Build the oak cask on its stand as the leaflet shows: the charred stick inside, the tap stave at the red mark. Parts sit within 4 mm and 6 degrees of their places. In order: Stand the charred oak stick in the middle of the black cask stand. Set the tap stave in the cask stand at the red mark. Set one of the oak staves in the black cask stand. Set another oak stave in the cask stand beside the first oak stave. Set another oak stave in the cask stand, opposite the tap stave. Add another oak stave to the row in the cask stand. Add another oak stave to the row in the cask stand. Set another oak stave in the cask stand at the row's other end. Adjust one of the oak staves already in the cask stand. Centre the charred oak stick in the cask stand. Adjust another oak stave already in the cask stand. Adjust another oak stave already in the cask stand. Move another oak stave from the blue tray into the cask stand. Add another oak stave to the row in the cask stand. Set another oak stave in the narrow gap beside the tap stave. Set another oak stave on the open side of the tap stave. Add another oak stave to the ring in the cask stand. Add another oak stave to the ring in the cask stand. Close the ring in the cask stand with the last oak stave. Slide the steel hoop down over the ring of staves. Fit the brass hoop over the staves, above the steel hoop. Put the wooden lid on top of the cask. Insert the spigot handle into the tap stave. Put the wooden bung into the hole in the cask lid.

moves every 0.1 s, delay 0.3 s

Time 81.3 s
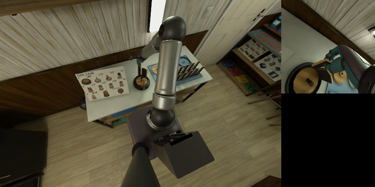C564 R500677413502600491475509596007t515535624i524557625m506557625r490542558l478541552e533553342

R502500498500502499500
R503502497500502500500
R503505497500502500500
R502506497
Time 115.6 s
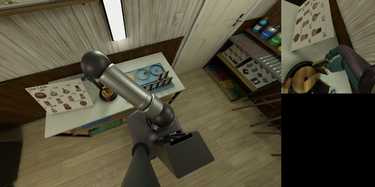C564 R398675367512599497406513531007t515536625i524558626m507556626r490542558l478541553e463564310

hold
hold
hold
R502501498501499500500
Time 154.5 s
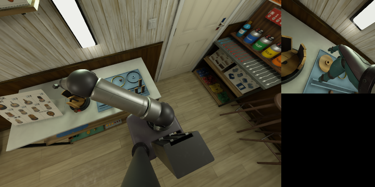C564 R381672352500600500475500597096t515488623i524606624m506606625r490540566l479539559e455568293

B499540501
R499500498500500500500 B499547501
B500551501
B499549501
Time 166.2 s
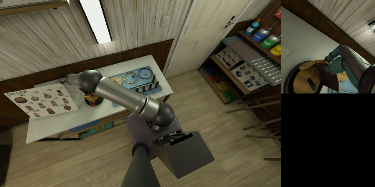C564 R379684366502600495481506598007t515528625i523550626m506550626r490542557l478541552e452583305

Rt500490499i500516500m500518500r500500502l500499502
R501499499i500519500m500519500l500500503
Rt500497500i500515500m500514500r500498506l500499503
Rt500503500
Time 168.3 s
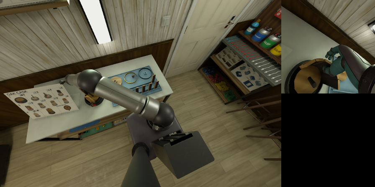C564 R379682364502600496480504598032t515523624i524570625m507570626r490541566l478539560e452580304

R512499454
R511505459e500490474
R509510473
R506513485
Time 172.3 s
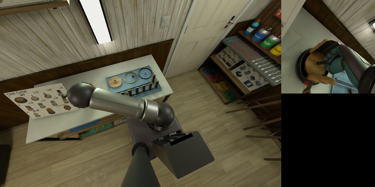C564 R384693346508600502476500597008t515533624i524557626m506555625r490541560l478540554e448581289

hold
hold
hold
Rt500502499i500498499m500499499
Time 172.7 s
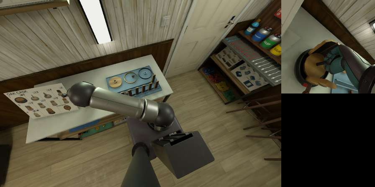C564 R383693347508600502476500597008t515533624i524557626m506556625r490541559l478540554e448582290

Rt500499500i500499500m500499500
Rt500498500i500502500m500502500
Rt500496500i500505500m500505500
Rt500491500i501513499m500514499r500500502l500500501
Ri500511500m500512500r500500503l501499503
Rt500497501i500507500m500508500r500500504l501498503
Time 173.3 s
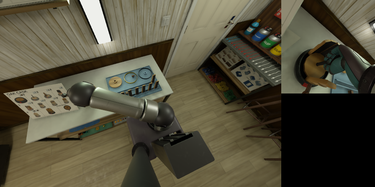C564 R383693347508600502476500597010t515532624i524557626m506556626r490541559l478540554e448582290

Rl501499503
Rr500500502
Rt500501500r500500502l500500502
hold
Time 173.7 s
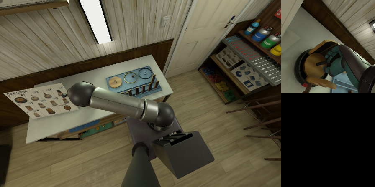C564 R383693347508600502476500597030t515524624i524569626m506569625r490541562l479539556e448582290

Rr500500502
Rr500499501l500500501
hold
R501497499
R501490499
R501480499
R502467499500500502500
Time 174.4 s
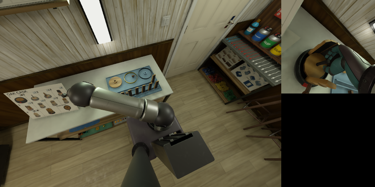C564 R383693347508600502476500597028t515525624i524569626m506569625r490540566l478539559e448582290

R502458499499499504500
R501450501499496506500
R500449503498491506500
R496462507498483505500
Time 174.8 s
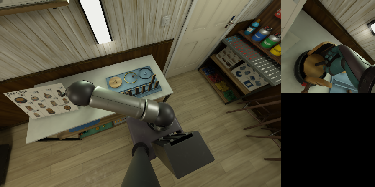C564 R383688347508600502476500597028t515525624i524569626m506569625r490540566l478539560e449578289

R492479511499475503500
R490494513500470501500
R487499514500470500500t500501500i500499500
R484502518500475500500t500505499i499497499m500498499r500500499l501500499
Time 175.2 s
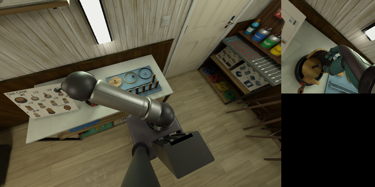C564 R382672348501600501467500594028t515525624i524569626m506569625r490540566l478539560e456565291

R481504521500481501500t500502500i500497500m500497500r500500501l501500500
R482505521500489501500t500504499m500498499r500501500l501500499
R486503517t500504499i500498500m500498500r500501498l500501498
R492501509t500501500i500499500m500499500r500501500l500501500
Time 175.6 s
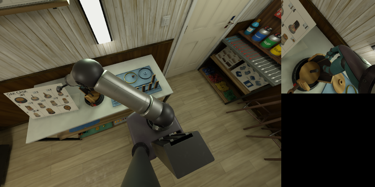C564 R377671353501600500438500578027t515527624i524568625m506569625r490540566l478539559e460564303

Rt500498501i500501500r500500501l500500501
Ri500501500
hold
R502500500
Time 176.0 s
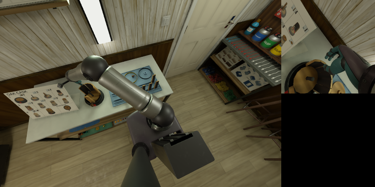C564 R372673359500600500431500572020t515531623i524565625m506566625r490541564l479539558e460570311

hold
hold
hold
R502506500
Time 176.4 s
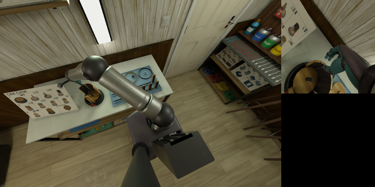C564 R372673359500600500431500572023t515528625i524566625m506566625r490541566l479539560e460570312

R502513500
R502521500
R501525499t500506500i500496500m500496501e493518505
R501522499e494517505
R501517499t500506500i500495500m500495500e495514503
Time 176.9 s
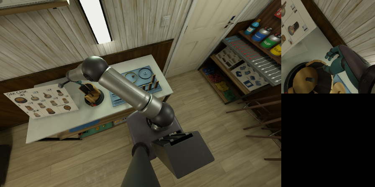C564 R372675360500600500431500572023t515528625i524566625m506566625r490541566l479539560e459572312

R502509500t500505500i500495500m500494500e496509501
R502504499500500500500t500505500i500495500m500494500e497505500
Rt500505500i500495500m500495500e498503500
Rt500500499m500499499
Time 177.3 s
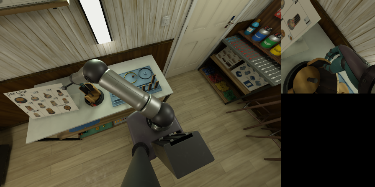C564 R372683360500600500431500572014t515533625i524562625m506562626r490541566l479539560e458577313

Rt500506498i499498499m500497498r500500499
Rt501510497i499498499m500496498r500500497l501500497
Rt501510497
Ri500497499r500500497
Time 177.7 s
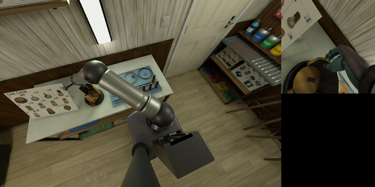C564 R372684360500600500431500572008t515535625i524558626m506558626r490541566l479539560e457577313

R501498500r500500497l500500497
R501497500t501507498
R502496500500501500500r500500497
R503496500500503500500r500500497l501501498
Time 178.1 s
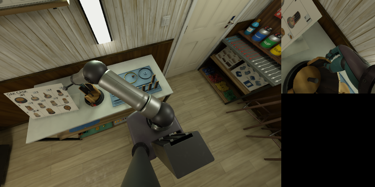C564 R372684360500600500431500572007t515537624i524559626m506558626r490540563l479539557e457577313

R503497501500504500500
R503498501500505500500
R504499501500505500500r500501499l500501499
R504500501500505500500
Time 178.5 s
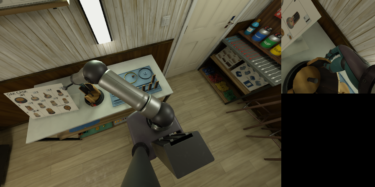C564 R372684360500600500432500573007t515536625i524558625m506558626r490540560l479539554e457577312

hold
R502501500t500508498r499501499
hold
R501501499
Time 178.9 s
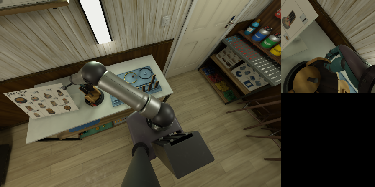C564 R373684360500600500436500577007t515536625i524558625m506558626r490541558l479541553e456577311

hold
hold
hold
hold
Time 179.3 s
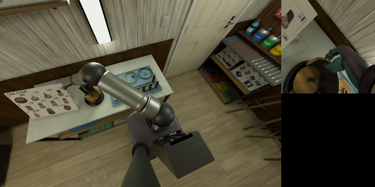C564 R373684360500600500437500578007t515536625i524558625m506558626r490542558l479541552e456578310

hold
Rt500504499i499498499m500498499
Rt500499500i500499500m500499500
Rt500498500i500502500m500502500
Rt500496500i500505500m500505500
Rt500492500i500509500m500509500r500500502l500500502
Ri500507500m500507500r500499504l500499504
Rt500496500i500503500
Rr500500504l500500503
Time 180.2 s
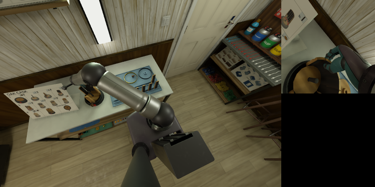C564 R373684360500600500437500578013t515533625i524561625m507561626r490542558l479541552e456578310

Rr500501503l500500502
Rr500500502
Rr500500502l500500501
Rl501500501
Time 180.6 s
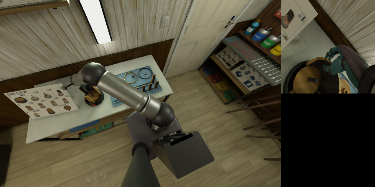C564 R373684360500600500437500578024t515528625i524566625m507566626r490541563l478540557e456578310

hold
Rr500499501
Rl500499501
hold
R502498499
R502491499
R502482499500499500500
R501470499
R501465499500497500500
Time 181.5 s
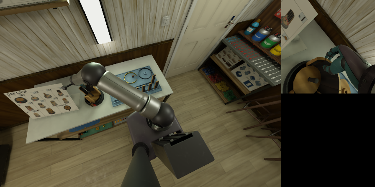C564 R373684360500600500437500578023t515528625i524566625m507566626r490540566l478539559e456578310

R498472495500489501500
R495485490500480501500
R493495487500474500500
R492499487500472500500
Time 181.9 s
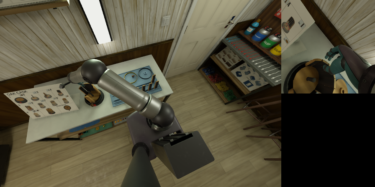C564 R373676360500600500436500577023t515528625i524566625m507566626r490540566l478539559e458573311

R492499488500475501500
R494499490500479501500
R496498492500484501500
R498498494500489501500
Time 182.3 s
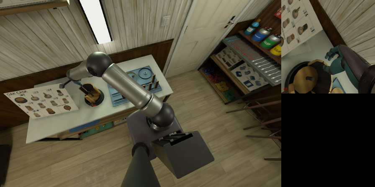C564 R370673357501600500418500558023t515528625i524566625m507566626r490540566l478539559e464571319

R500499497499493500500
R500499498499497500500
hold
R501499499
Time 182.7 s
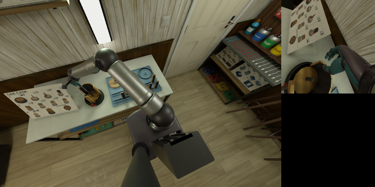C564 R368673354500600501408500539023t515528625i524566625m507566626r490540566l478539559e468574327

hold
hold
R501506499
R501513499
R501522498501500500500
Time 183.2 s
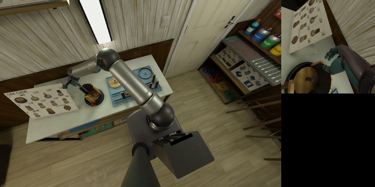C564 R368673354500600500407500537023t515528625i524566625m507566626r490540566l478539559e469575329

R501525499t500507500i500495500m500494500
R501522499
R502517500i500495500m500494500
R502509499t500506499i500495500m500494499
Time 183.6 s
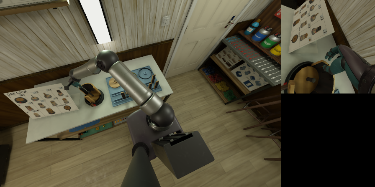C564 R368678353500600500407500537023t515528625i524566625m507566626r490540566l478539559e467578328

Rt500506500i500495500m500494500
Ri500495500m500494500
R501500499t500502499i499499499m500499499
Rt501507497i499498499m499498498r500500499l501500499
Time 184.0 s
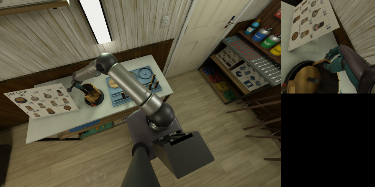C564 R368684354500600500407500537009t515535625i524559626m507559626r490540566l478539559e465581328

Rt501509496i499498498m499497497r500500497l501500497
Rt501509497i499496499
Rm500496499r500500497
R502497499m500496499r500500497l501501498
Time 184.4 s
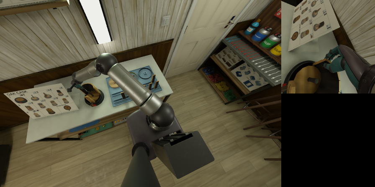C564 R368684354500600500407500537007t515536625i524558625m506558625r490540565l479539559e465582328

hold
R502496500500501501500r500500497l500501498
R502497501500502501500
R502497502500503500500t500508498r500501498l500500498
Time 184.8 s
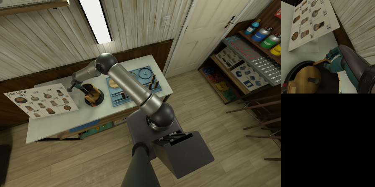C564 R368684353500600500407500537007t515536624i523558626m506557625r490540562l479540555e465581328

R502498502500504500500
R502499502500505500500
Ri500496499r500501499l500501499
R502500501500503500500
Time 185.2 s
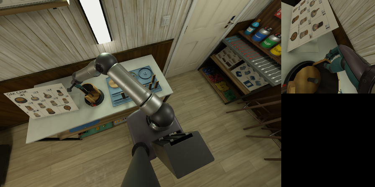C564 R368684354500600500408500539007t515536625i523558626m506557625r490541559l479540553e465581327

R502500500
R502501500
R502501499
R501500499500499500500
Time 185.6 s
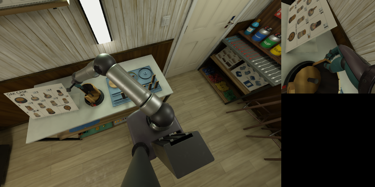C564 R368684355500600500410500543007t515536625i524558626m506557626r490542558l478541552e464580325

R502500499
hold
R502500499
hold
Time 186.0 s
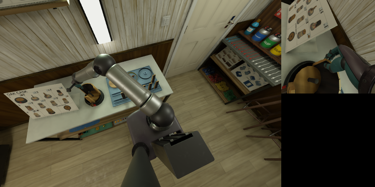C564 R368684355500600500410500543007t515536625i524558626m506557626r490542558l478541552e464580325

hold
Rt500504499i500498499m500498499
Rt501500500i500500501m500499500
Rt500498500i500502500m500502500
Rt500496500i500504500m500505500
Rt500492500i500509499m500509500r500500502l500500502
Ri500507500r500500503l500500503
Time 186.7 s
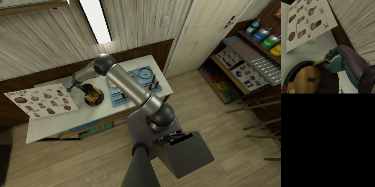C564 R368684355500600500410500543007t515535625i524558626m506558626r490542558l478541552e464580326

Rt500496500m500504500r500500504l500499503
Rr500500504l500500503
Rl500500502
Rl500500502
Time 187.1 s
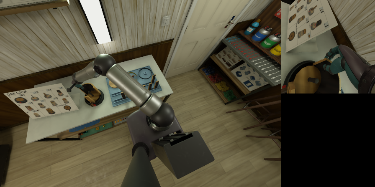C564 R368685354500600500410500543022t515529625i524565625m506565626r490542560l478541554e464580326

Rr500500502
Rl500500501
Rl500500501
Rr500499501
hold
Rr500499501l501499502
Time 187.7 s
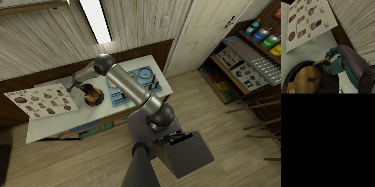C564 R368684355500600500410500543024t515528625i524566626m506566626r490541565l478540558e464580326

R501497499
R501490499l501499501
R501480499
R502466500
R505456499500498500500
R518460497500489500500
R533471496499479500500
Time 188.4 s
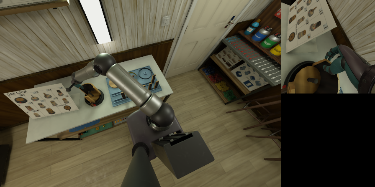C564 R368682354500600500410500543024t515528625i524566626m506566626r490540566l479539560e465579325

R546486495498469500500
R552495494498463500500e570521565
R554500493498461501500e571535563
R554501492498460501500
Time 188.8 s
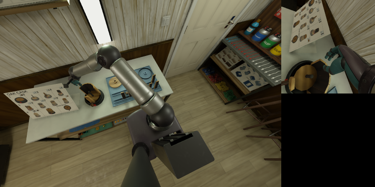C564 R373670354500600500406500533024t515528625i524566626m506566626r490540566l479539560e473571330

R555501493498460501500
R555501493497460500500
R555502493497460500500
R555503493497460499500
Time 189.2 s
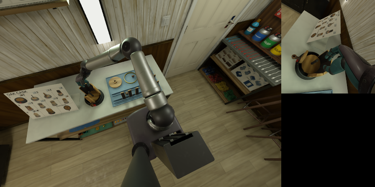C564 R390669352501600499400501491024t515528625i524566626m506566626r490540566l479539560e496578350

R556504492498460499500
R556504492498460498500
R556505492498459498500e518520506
R556505492498459498500e513518505
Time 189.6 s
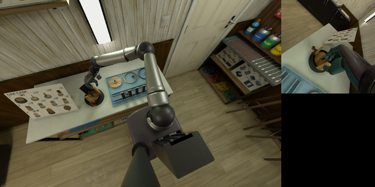C564 R408670349502600497415500447024t515528625i524566626m506566626r490540566l479539560e512590359

R556505492498460498500
R556504492499460497500
R556504492499460497500
R555504492500460497500
